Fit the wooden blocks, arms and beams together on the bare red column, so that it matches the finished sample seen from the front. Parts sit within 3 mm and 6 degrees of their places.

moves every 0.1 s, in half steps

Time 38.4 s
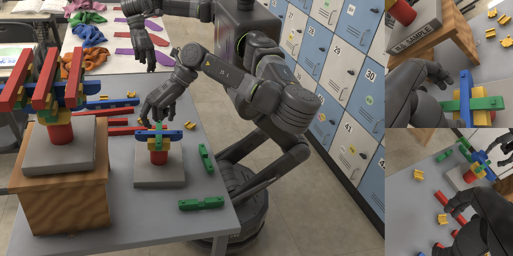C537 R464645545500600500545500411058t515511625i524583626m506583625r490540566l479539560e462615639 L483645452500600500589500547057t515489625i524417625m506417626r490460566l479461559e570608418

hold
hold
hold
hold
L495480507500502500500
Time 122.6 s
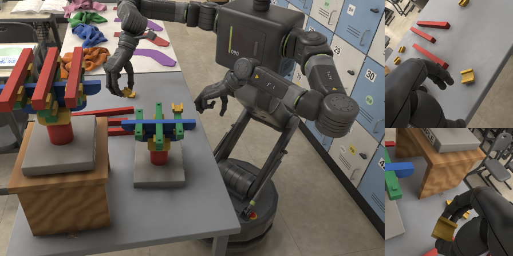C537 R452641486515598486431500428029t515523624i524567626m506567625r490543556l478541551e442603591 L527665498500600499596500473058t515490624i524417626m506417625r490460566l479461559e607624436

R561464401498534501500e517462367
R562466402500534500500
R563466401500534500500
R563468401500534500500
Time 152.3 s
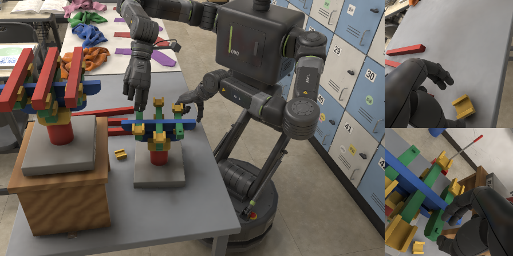C537 R466639464483598498509500400022t515528624i523566625m506566625r490540566l479539560e448591564 L508679509500600500582500442058t515490624i524417626m506417625r490460566l479461559e585631442

hold
hold
L503498500
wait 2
R512482498501494494500
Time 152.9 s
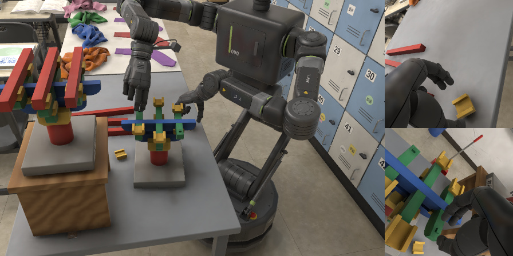C537 R466639464483598498509500400022t515528624i523566625m506566625r490540566l479539560e448591564 L508679508500600500582500442058t515490624i524417626m506417625r490460566l479461559e585631442

R523466496503486487500
R533448493503480482500
R538442492505478481500
R536442493503480482500
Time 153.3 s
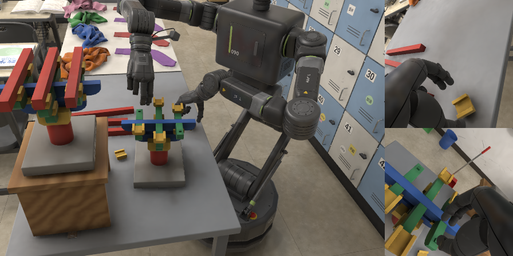C537 R471633463491600498518500402022t515528624i523566625m506566625r490540566l479539560e449591562 L508679508500600500582500442058t515490624i524417626m506417625r490460566l479461559e585631442

R532452494503484485500
R519472498502490490500
hold
hold
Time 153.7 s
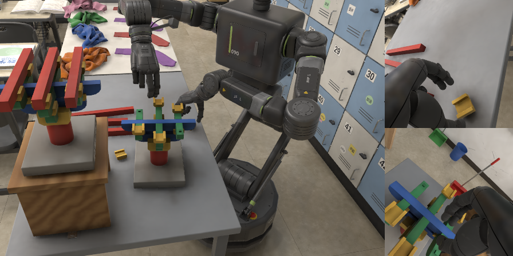C537 R476625462500600500528500404023t515528624i523566625m506566625r490540566l479539560e450591559 L508679508500600500582500442058t515490624i524417626m506417625r490460566l479461559e585631442

hold
B497497500
B489487501
B480475502
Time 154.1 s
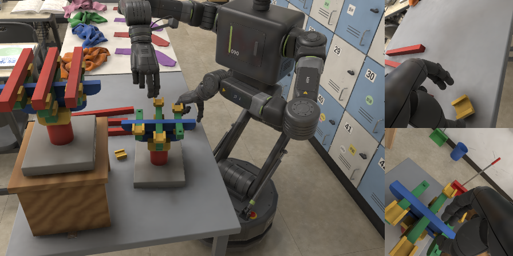C537 R476626462500600500528500404023t515528624i523566625m506566625r490540566l479539560e450591562 L508679509500600501582500442058t515490624i524417626m506417625r490460566l479461559e585631444

B474468502
B475469501
B483479501
hold
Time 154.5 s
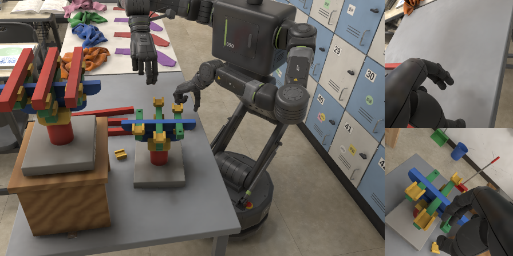C537 R473624482500600499528499404023t515528624i523566625m506566625r490540566l479539560e447590576 L505678528500600499582499443058t515490624i524417626m506417625r490460566l479461559e583631459

hold
L504502486501500502500
hold
hold
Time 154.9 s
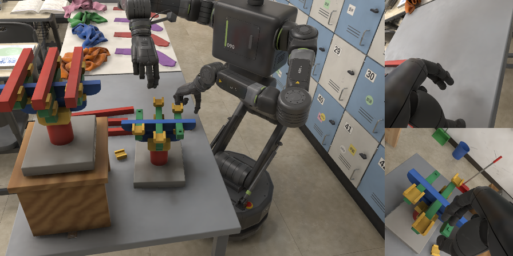C537 R474626477500600501529501404023t515528624i523566625m506566625r490540566l479539560e447591575 L506679524500600500582500443058t515490624i524417626m506417625r490460566l479461559e583631459

hold
hold
hold
hold
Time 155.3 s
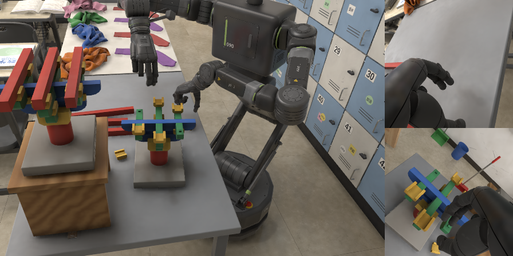C537 R473625479500600500528500404023t515528624i523566625m506566625r490540566l479539560e447591576 L505679526500600500582500443058t515490624i524417626m506417625r490460566l479461559e583631459

R504498499
hold
R496494511t500494500i500505500m500506500
R484490524t500488500i500511500m500511500
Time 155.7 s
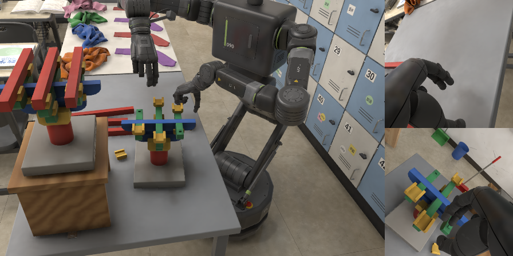C537 R473625479500600500528500404024t515528624i523567625m506567625r490540566l479539560e447591576 L505679525500600500582500443058t515490624i524417626m506417625r490460566l479461559e583631459

R468484540t500483500i500516500m500516500
R457478554
R440478560m500507500
R420482554500498503500e482508554
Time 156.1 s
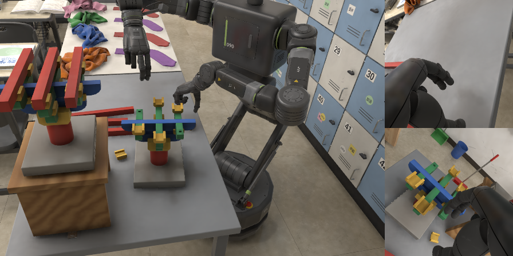C537 R465622488500600500528500404056t515512624i523582625m506582625r490540566l479539560e443591585 L505679525500600500582500443058t515490624i524417626m506417625r490460566l479461559e583631459

R402496529498496504500m500501500e490510532
R397512495499494506500
R400528464499494508500
R406536446499492508500
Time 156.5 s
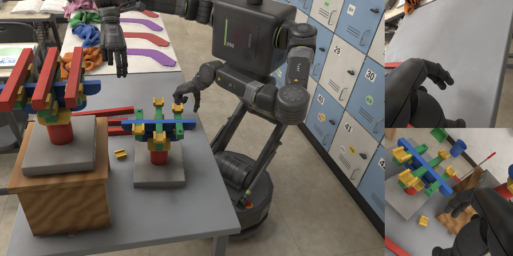C537 R446624489497600499532500405057t515510624i523583625m506583625r490540566l479539560e443594586 L505679526500600500582500443058t515490624i524417626m506417625r490460566l479461559e583631459

R417548441498492510500
R436568441496492508500
R465588448495494509500e515538449
R497602461495494509500
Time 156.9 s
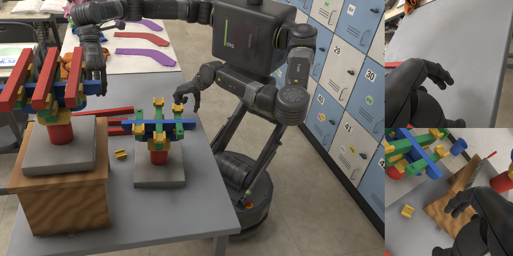C537 R432636478492600497536500407057t515510624i523583625m506583625r490540566l479539560e446601574 L505679525500600500582500443058t515490624i524417626m506417625r490460566l479461559e583631459

R521608472496494511500
R536610478496492511500
R543610477495492509500
R548608473495492507500e508550485
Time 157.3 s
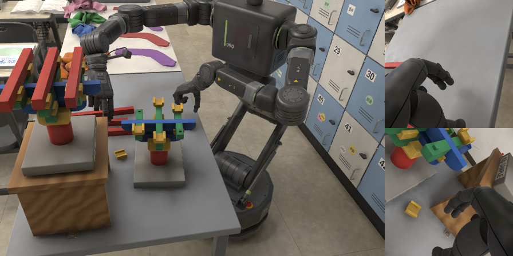C537 R437658472486599494541500409057t515510624i523583625m506583625r490540566l479539560e446611572 L505679525500600500582500443058t515490624i524417626m506417625r490460566l479461559e583631459

R550598469495494507500
R549582465496494508500
R546566465
R537546467498496504500
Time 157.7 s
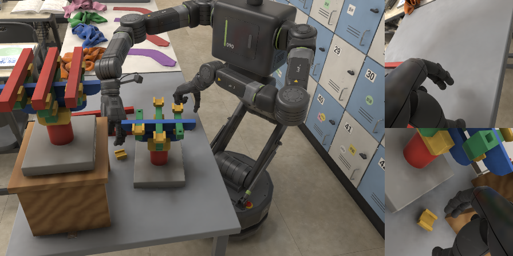C537 R446675466482598491544500410057t515510624i523583625m506583625r490540566l479539560e449618567 L505679525500600500582500443058t515490624i524417626m506417625r490460566l479461559e583631459

R528530474
R517514486
hold
hold
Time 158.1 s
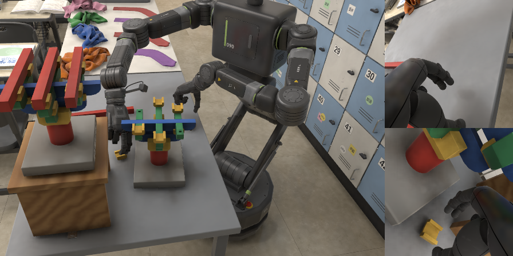C537 R449679462481598491545500411057t515510624i523583625m506583625r490540566l479539560e452621563 L505679525500600500582500443058t515490624i524417626m506417625r490460566l479461559e583631459

hold
R500518500t500506500i500495500m500495500 L503494487
R500540500t500511500i500489500m500489500 L505488472
R501552502t500512500i500488500m500488500 L509482454
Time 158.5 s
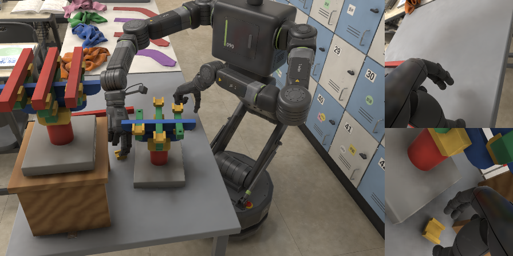C537 R449683462482598491545500411048t515515624i523578625m506578625r490540566l479539560e453623563 L506678523500600500582500443058t515490624i524417626m506417625r490460566l479461559e584630458

R500540500t500511500i500488500m500488500 L511482447
R501522502t500509500i500495500m500495500 L512486443
R501506502498500501500t500502500i500495500m500495500 L511494444500502500500
Ri500498499m500499499 L508508457
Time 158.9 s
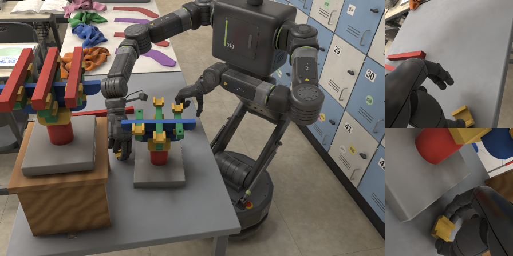C537 R449688462481598490545500411031t515523625i523569626m506569626r490540566l479539560e454626562 L508676512500600500582500443058t515490624i524417626m506417625r490460566l479461559e592627456

Rt501507498i500496499m500496498r500500498l500500498 L505520472
Rt501513497i499495499m500495498r500500497l501500497 L504518489
Ri499495499
Rt501514497i499493498m500493498r500500497l501501497 L501500502
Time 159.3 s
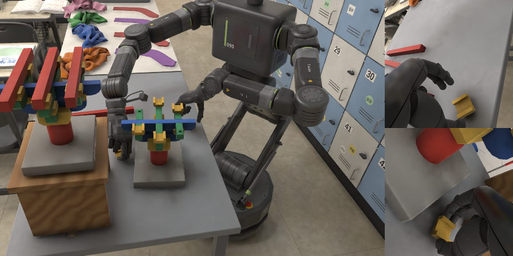C537 R449688462481598490545500411030t515524624i523568625m506568625r490540563l479539557e454626563 L508679508500600500582500442058t515490624i524417626m506417625r490460566l479461559e595628456

R500496503i500492498r500500497
R498482507l500500498e494484502
R495460512r500500497l500500498
R491434518
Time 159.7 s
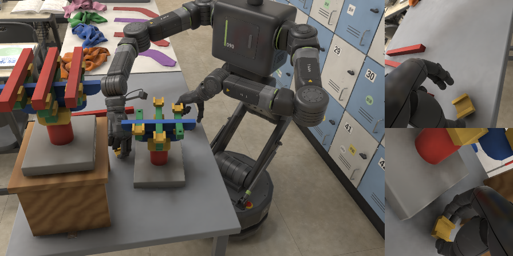C537 R448685463481598490545500411029t515523624i524567625m507568625r490540560l479539555e452624564 L508679508500600500582500442058t515490624i524417626m506417625r490460566l479461559e595628456

R491422523i499493499r500501497l500501498
R489414527500510500500
R489414527500522500500
R489416525500534500500t502514497r499501498l500501498e480438529
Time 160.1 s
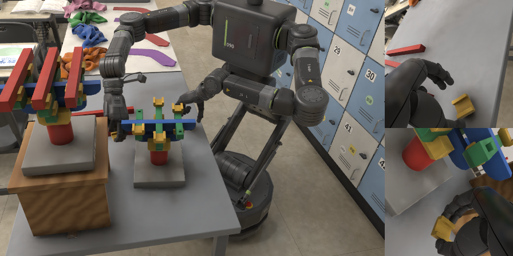C537 R446672467481598491542500409029t515523624i524567626m507568625r490541558l479540553e447615570 L508679509500600500582500442058t515490624i524417626m506417625r490460566l479461559e595628456

R489418522502538499500e486434524
R491418520502542499500
R492422522500542500500r500502499
R494420521500542500500
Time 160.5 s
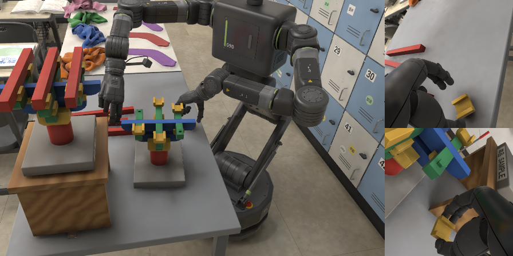C537 R444655471479598497514500401029t516523624i524567626m507568625r490542556l478541551e445603574 L508679509500600500582500442058t515490624i524417626m506417625r490460566l479461559e595628455

R496420517500542500500
R503418503500542500500
R515422490500542500500e522444474
R527432473500542500500
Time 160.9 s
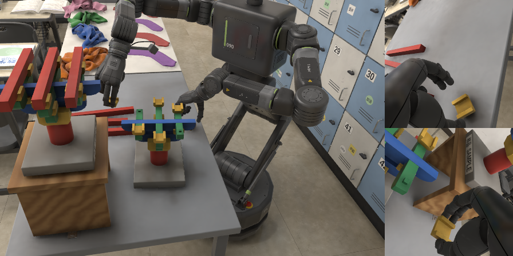C537 R444640473479598502486499401029t516523624i524567626m507568625r490543556l478541551e447594574 L508679509500600500582500442058t515490624i524417626m506417625r490460566l479461559e595628455

R538440461500542500500
R544454450500542500500
R548460445500542500500
R551464445500542500500
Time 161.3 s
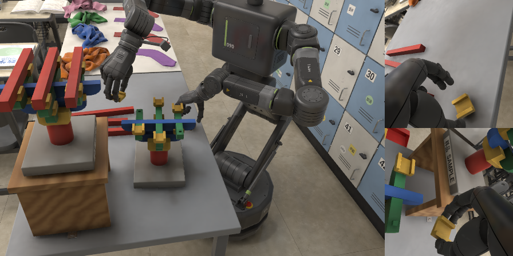C537 R451631464481598508459500409029t516523624i524567626m507568625r490543556l478541551e456586561 L508679509500600500582500442058t515490624i524417626m506417625r490460566l479461559e595628456

R550458451501540502500
R546448462501540502500
R542440476500542500500
R534432498498542501500
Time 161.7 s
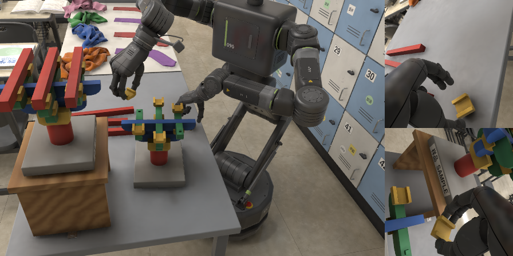C537 R460622456484598514436500423029t516523624i524567626m507568625r490543556l478541551e471582547 L508679508500600500582500442058t515490624i524417626m506417625r490460566l479461559e595628456

R527432517498542501500
R519446536498542501500
R514474543500542500500
R511518535500540500500
